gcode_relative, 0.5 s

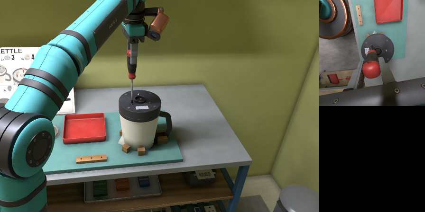R 380 -472 394, 0 0 -100, 96 -29 0, 31. Base. Camera -412 10 811, 67 -51 -54, -57 -82 7

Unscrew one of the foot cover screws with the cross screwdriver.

G91 G1 X-1.8 Y-0.6 Z-0.1 A-0.2 B-0.1 C58.1 S21.7
